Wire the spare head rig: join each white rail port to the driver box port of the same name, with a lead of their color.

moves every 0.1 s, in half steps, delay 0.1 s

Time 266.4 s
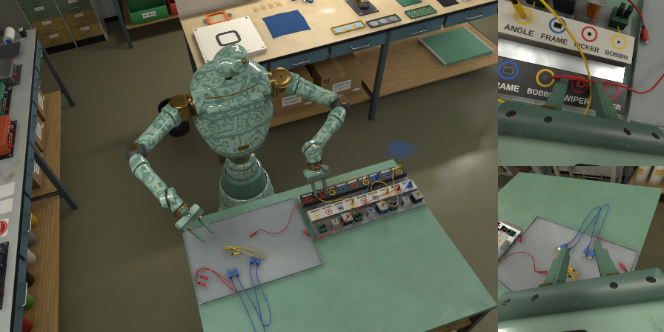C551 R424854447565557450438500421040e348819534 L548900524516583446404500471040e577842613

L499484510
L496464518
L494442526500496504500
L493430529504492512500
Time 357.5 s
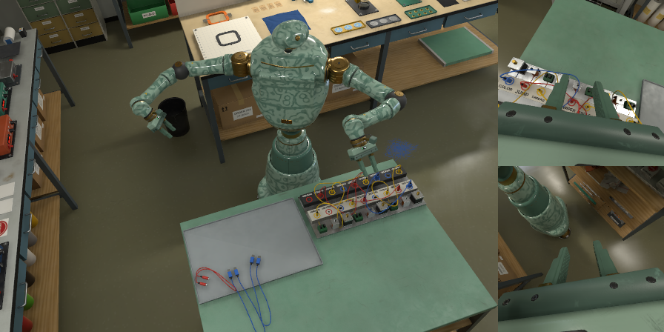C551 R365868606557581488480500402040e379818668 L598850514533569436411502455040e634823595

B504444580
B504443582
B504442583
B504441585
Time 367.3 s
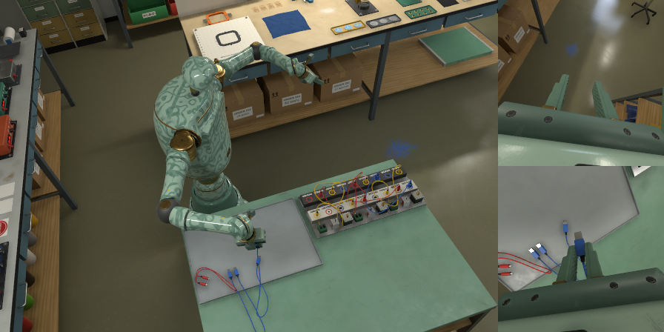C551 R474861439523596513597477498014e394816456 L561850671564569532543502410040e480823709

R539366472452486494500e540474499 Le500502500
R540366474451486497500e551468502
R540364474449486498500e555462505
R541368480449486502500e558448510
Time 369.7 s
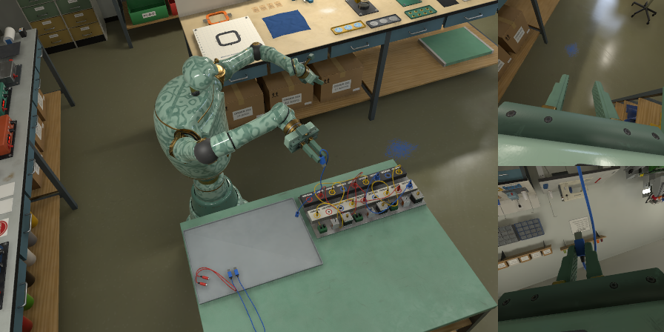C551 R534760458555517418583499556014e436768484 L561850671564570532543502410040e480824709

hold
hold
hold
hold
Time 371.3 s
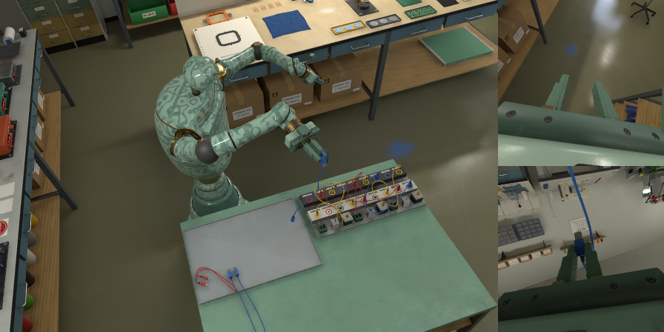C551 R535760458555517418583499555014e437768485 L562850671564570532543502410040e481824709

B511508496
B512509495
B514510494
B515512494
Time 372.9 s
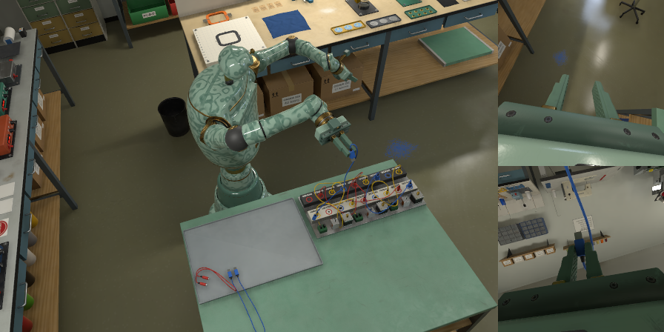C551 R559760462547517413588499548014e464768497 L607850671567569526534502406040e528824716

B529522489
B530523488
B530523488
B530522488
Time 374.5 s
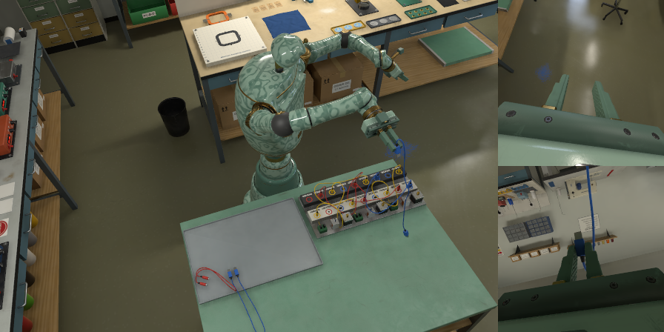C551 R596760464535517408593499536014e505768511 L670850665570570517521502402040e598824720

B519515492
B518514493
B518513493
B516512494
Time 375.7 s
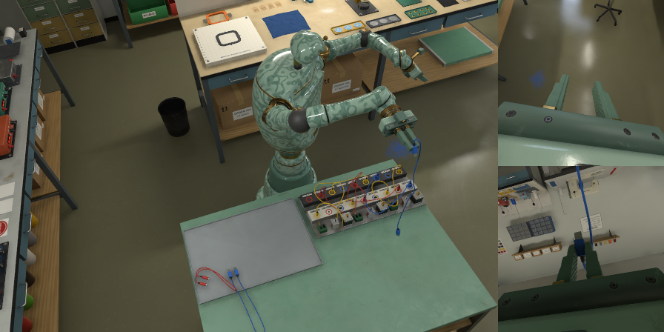C551 R608760463531517407595499531014e521768515 L691850661571570514517502401040e623824719

hold
hold
hold
hold
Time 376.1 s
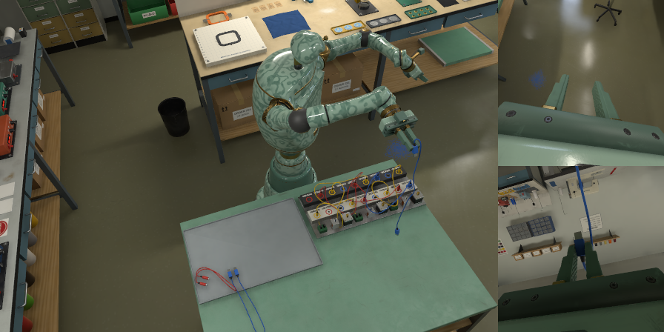C551 R608760463531517407595499531014e521768515 L692850661571570514517502401040e624824719

hold
hold
hold
hold
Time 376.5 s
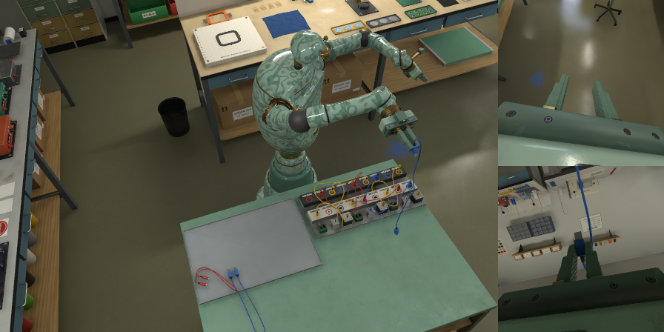C551 R608760463531517407595499531014e521768515 L692850661571570514517502401040e624824719

hold
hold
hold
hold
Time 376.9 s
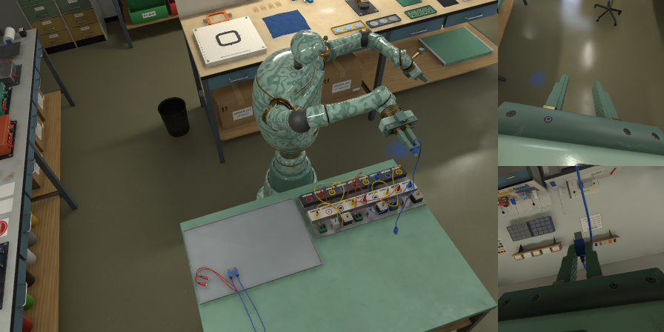C551 R608760463531517407595499531014e521768515 L691850661571570514517502401040e624824719

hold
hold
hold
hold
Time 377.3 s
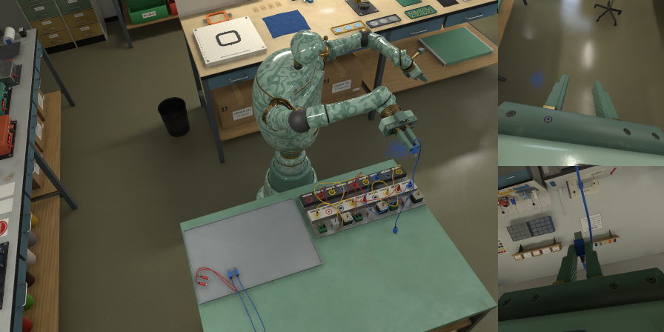C551 R608760463531517407595499531014e521768515 L691850661571569514517502401040e624824719

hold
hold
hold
R502512492
R507528480
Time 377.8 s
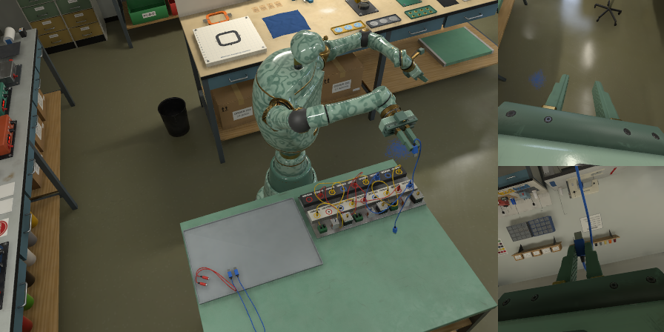C551 R608760463531517407595499531014e521768515 L691850661571570514517502401040e624824719

R514548463
R518560454
R519566451
R517562457
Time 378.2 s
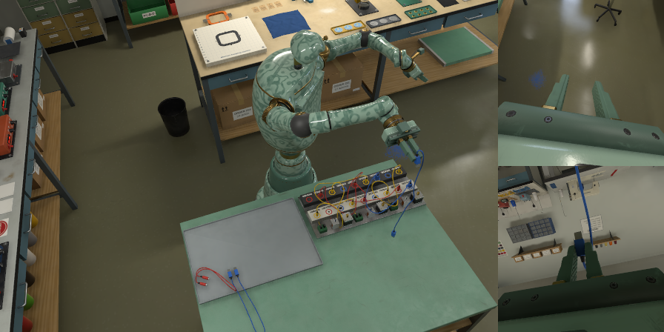C551 R611769457531517406595499531014e524773512 L691850661571570514517502401040e624824719

R514554467
R511544478
R507536487
R506534490
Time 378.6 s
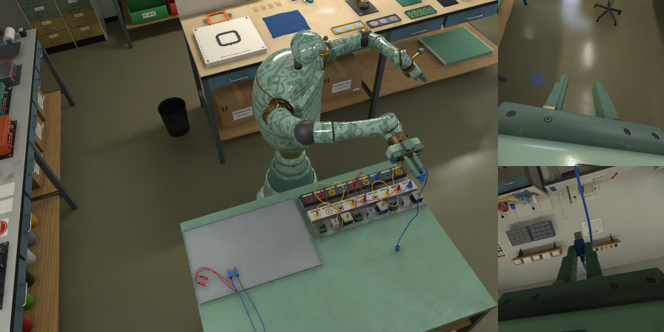C551 R615780449531517406595499531014e526779509 L692850661571570514517502401040e624824719

R506534494e504504500
R504538500e505500502
R506546511e502498504
R506560520501498502500e507496505
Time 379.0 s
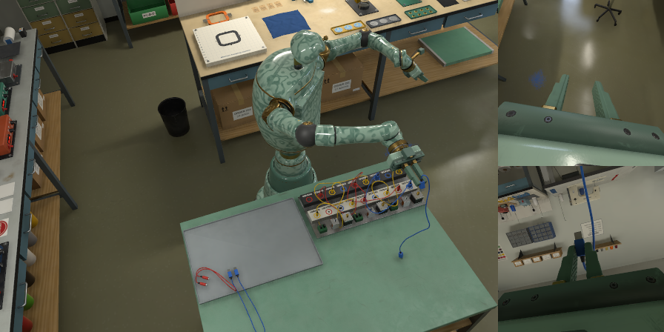C551 R616788448531517406595499531014e527780508 L692850661571569514517502401040e624824719

R507576535e514488513
R507590551e522484520
R510596574505502502500e535490522
R514598593511502503500e543498525
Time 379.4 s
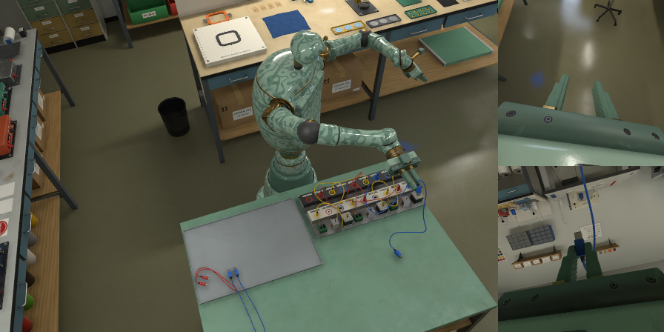C551 R618804455532517407595500532014e530779511 L691850661571570514517502401040e624824719

R515592608514502506500e549502528
R516586614517502507500
R518580618519502506500
R519580619519502506500
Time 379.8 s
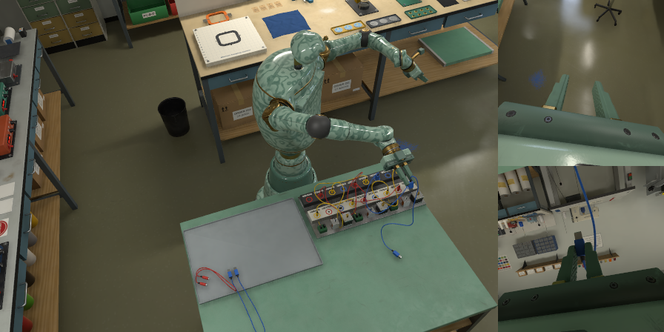C551 R621823476530526408595500531014e540779516 L692850661571570514517502401040e624824719

R519582619520502507500
R519580619520502507500
R519580619519502506500
R518580618519500506500e559544543
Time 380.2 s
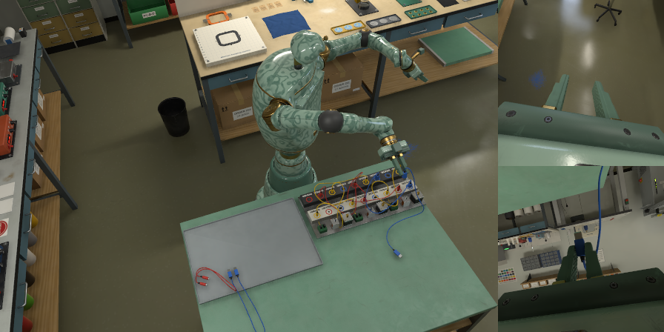C551 R625840501527540413595500530014e552782525 L692850661571570514517502401040e624824719

R519580619521500505500
R520578617519500506500
R519584615519502506500
R516588610516502505500
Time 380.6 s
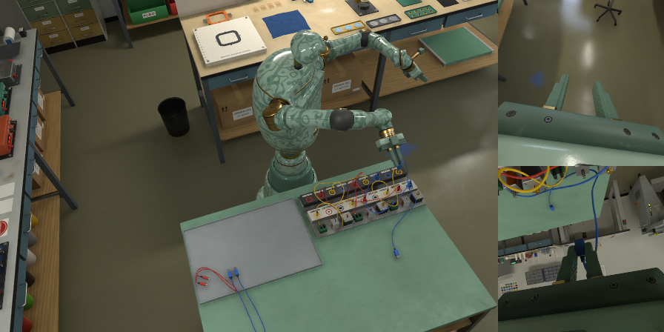C551 R630857526525553419596500529014e565791536 L691850661571569514517502401040e624824719

R514598593511500503500
R512604573
R508598548502498499500e523580538
R504582529502498499500e513570525
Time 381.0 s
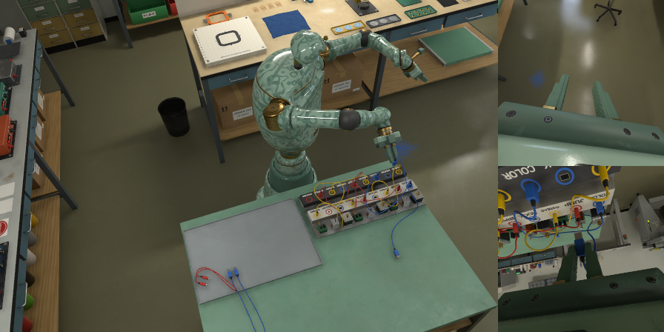C551 R633877545522559423596501528014e574806549 L691850661571570514517502401040e624824719

R500562513
R500542504
R500522500
hold
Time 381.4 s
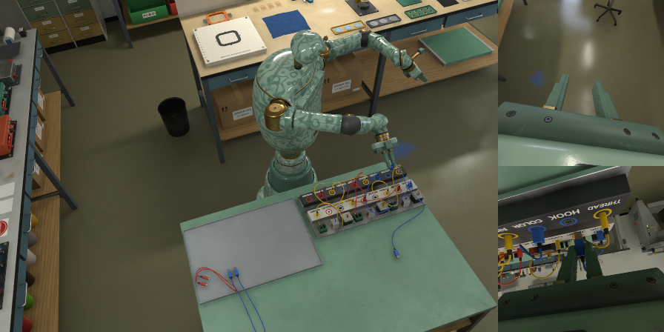C551 R633891549523560423596500528014e576817553 L692850661571570514517502401040e624824719

hold
hold
R498498501
hold
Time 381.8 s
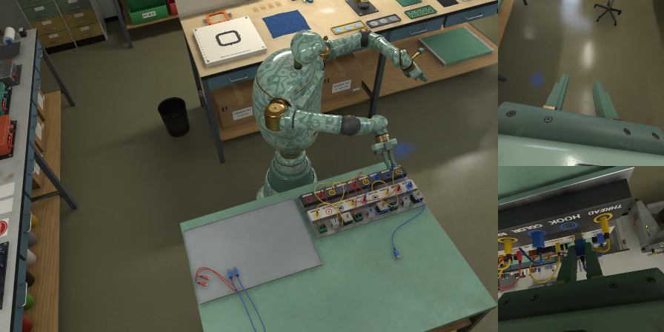C551 R633893549523560423596500529014e576818553 L692850661571569514517502401040e624824719

hold
R493504495
R485510490500502500500
R484514491
R487514493500502500500
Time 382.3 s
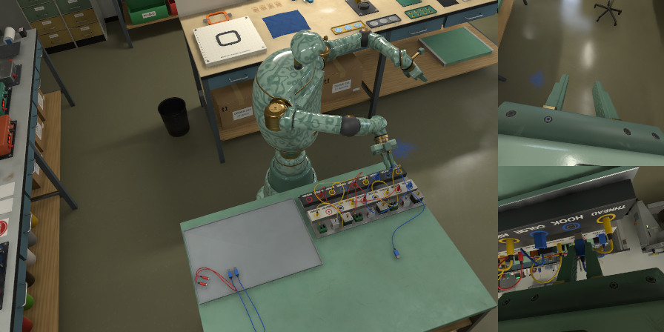C551 R632894548522560423596500528014e575818552 L692850661571570514517502401040e624824719

R494512497500502500500
R497510499
R498510501
R498510501
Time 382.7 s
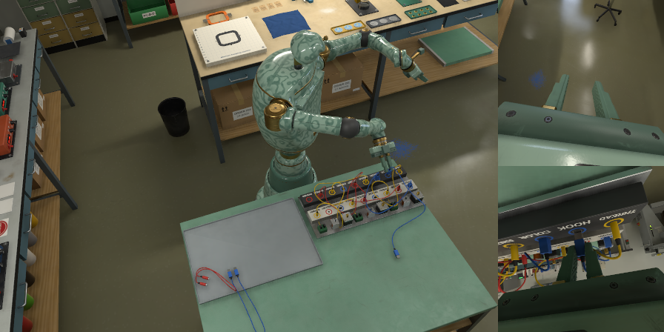C551 R631896547521560423596500527014e575820552 L692850661571570514517502401040e624824719

hold
hold
hold
R498506501
R498512501503500501500
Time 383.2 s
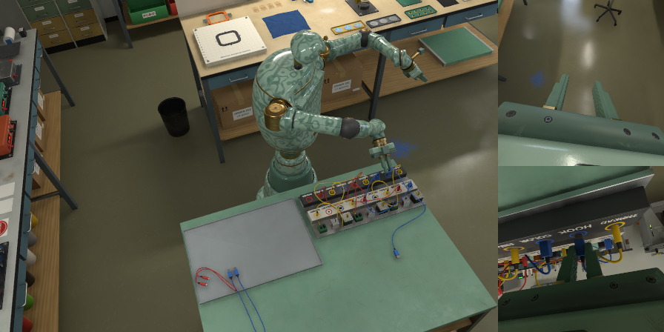C551 R630897547522559423596500527014e575821552 L691850661571569514517502401040e624824719

R498520501505500502500
R500524500
R500526500505500502500
R500526500
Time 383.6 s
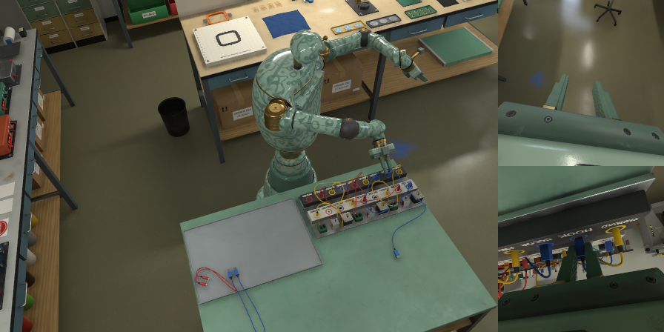C551 R630899547521560423596500527014e575823552 L691850661571569514517502401040e624824719

R500522500508500502500
R500522500508498502500
hold
hold
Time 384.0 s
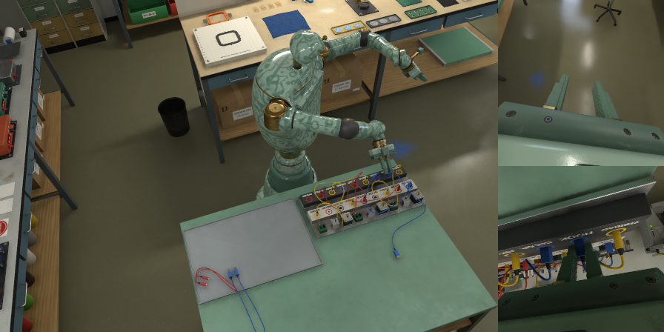C551 R631900547522560423596499526014e575823553 L691850661571569513517502401040e624824719

R498512501504500503500
R498504501501500502500
R498498501
R498496501
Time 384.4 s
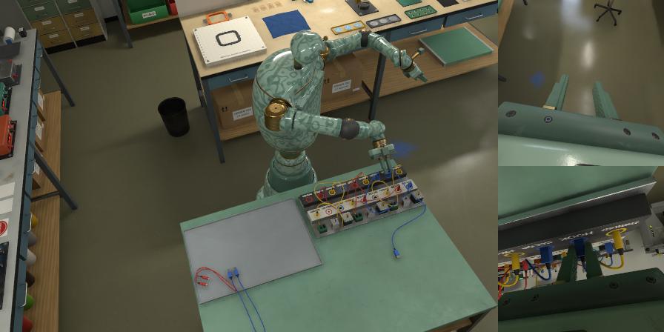C551 R631900547521560423596500527014e575823553 L692850661571570514517502401040e624824719

hold
hold
hold
R498496501500500500526
R498498501
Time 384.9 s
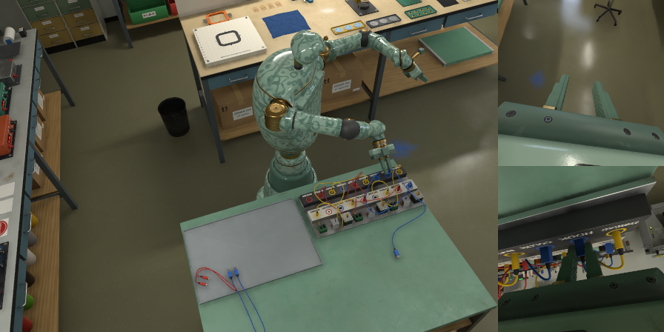C551 R631900547521560423596500527014e575823552 L692850661571570514517502401040e624824719

R498500501
R499500503
R497486511
R491468521
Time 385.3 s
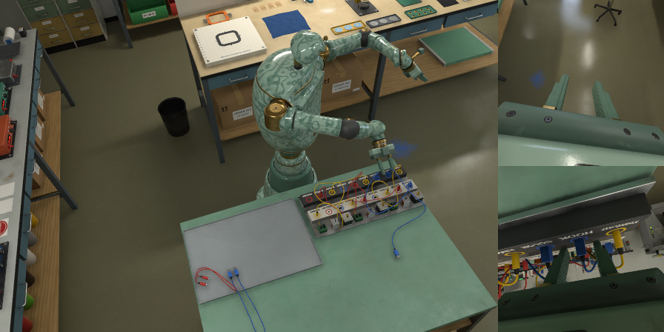C551 R630900548521560423596500527040e575822552 L691850661571569514517502401040e624824719

R489444522e501460497
R487424514503504501500
R489408488510512501500
R492402464515518503500
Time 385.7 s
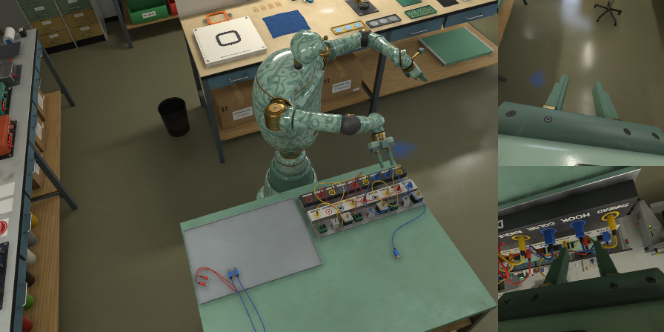C551 R629889552521561424597500526040e575814552 L692850661571569514517502401040e624824719

R493398445520522503500
R493402440522524504500
R495414444520522503500
R497426452514516504500e476468468
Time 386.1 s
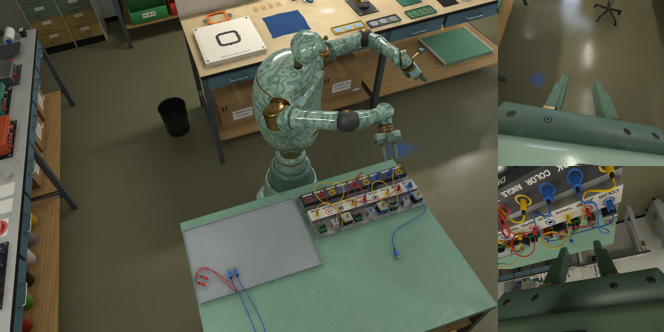C551 R627869542509571431599499512040e570799541 L692850661571569514517502401040e624824719

R498446467508510502500e483476482
R498462476505508502500e487482489
R500480487
hold
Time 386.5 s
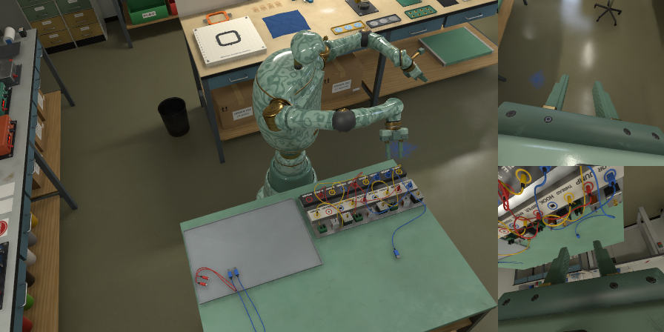C551 R627857534502577436600500503040e565793536 L692850661571570514517502401040e624824719

hold
R498500501
R497500499499500498500 L500500500502502499500
R486500491502502492500 L502502495507508501500
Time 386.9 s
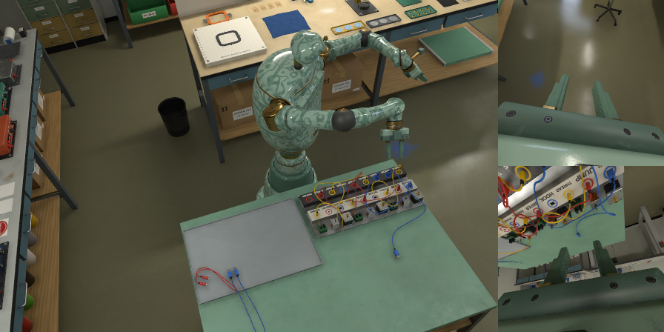C551 R627856534502577436600500503040e565793536 L692850661571569514517502401040e624824719

R476500481506506486500 L506506490515518503500
R461500466511514474500 L511508483527530504500
R450502459517520464500 L513512477538540502500
R443502453525526453500 L514514475547550502500
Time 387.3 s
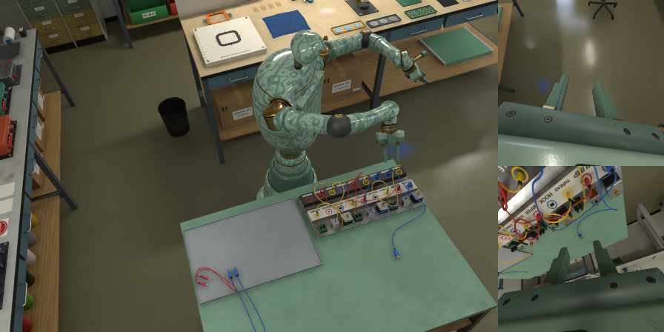C551 R621856529508579440599486496040e560792528 L694852659571569512501516401040e625824717

R440502453531530447500 L516512475552556504500
R442500456535532447500 L516512475554558503500
R445502457539534450500 L515512478556560502500
R449500459542536452500 L515512481557560501500
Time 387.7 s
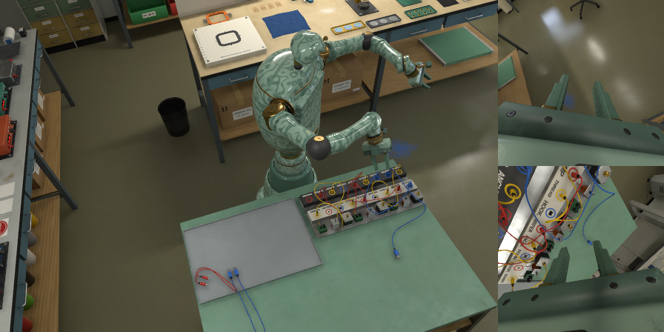C551 R610856519528585455584455469040e538798506 L697855653574567509464550421040e626826714

R449500459544536456500 L514512479559560500500
R450500461548536458500 L514512479561560499500
R448500462551534459500 L514510479561560499500e503492494
R447498460553534463500 L513510482558558498500e506488490
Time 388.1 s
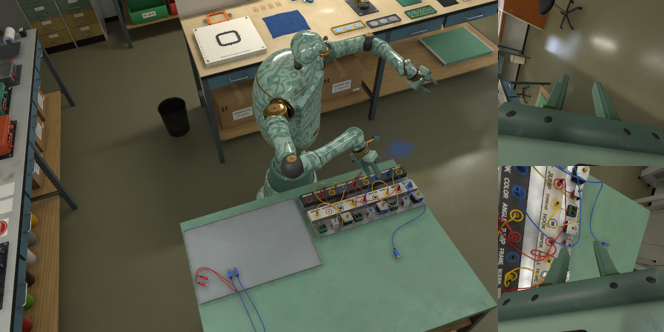C551 R599856511546585474555449434040e512810495 L700858649576565505439573471040e627826712

R444498460555532468500 L513510482560558497500
R443500458557530471500 L513510482560556497500
R442498456558530473500 L515510481561556495500
R442496456552524479500 L514512479561556495500
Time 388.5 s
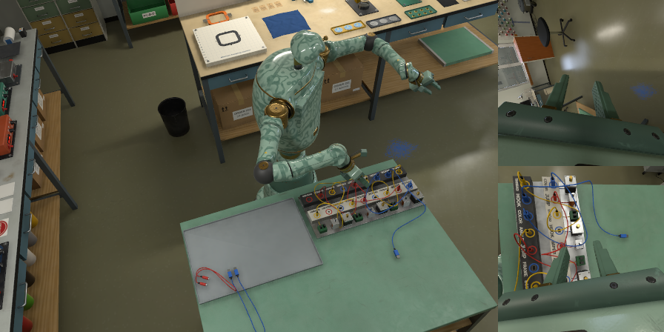C551 R587856502562578494527472408040e485817495 L704860645578563501439574529040e628824710

R446494459544520485500 L514512479562556494500
R458496468533514489500 L514512479562556494500
R473498478521508493500 L516514480561556492500
R485500490 L517512477561554492500
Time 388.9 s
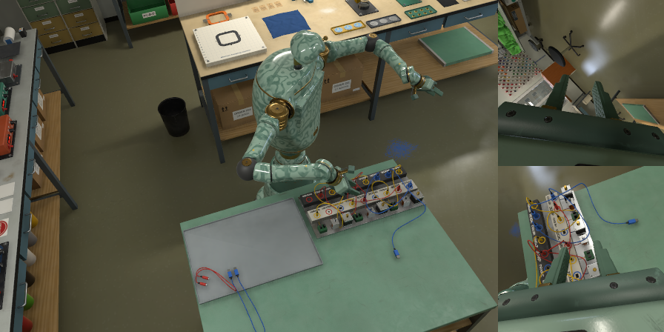C551 R577855494570571507512497401040e468816500 L707862641579561497464551578040e630824707

L517512477561552490500
L517514477554546491500
L514514479545538491500
L511508483533528494500
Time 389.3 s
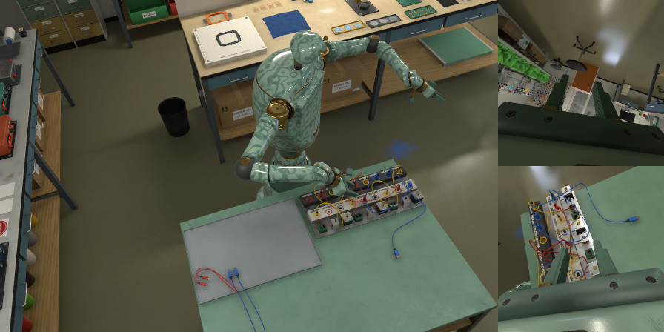C551 R576855493570571508512499401040e466816501 L711865636581558493498515599040e631824703

L507506487523520497500
L503502494512510498500
hold
hold
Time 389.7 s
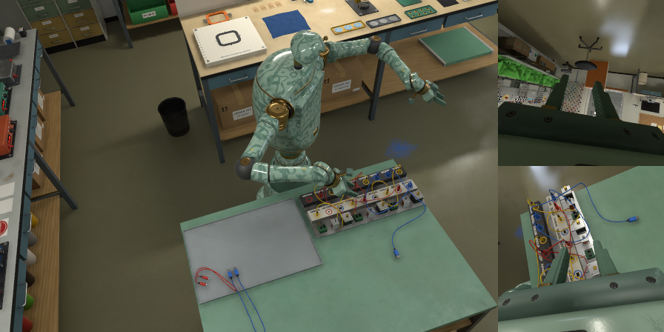C551 R576855493570571508512499401040e466816501 L712867633581557492510500599040e632823700

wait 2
L500500500
B500501496
B501503489
B501506481
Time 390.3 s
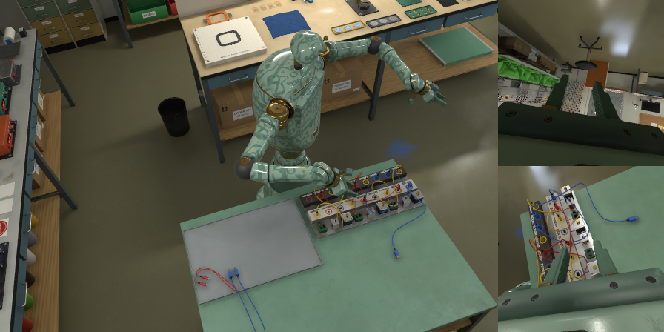C551 R575855493570571507511499401040e466816502 L712867632581557491511500599040e632823700

B501508473
B501510465
B502512457
B503514451
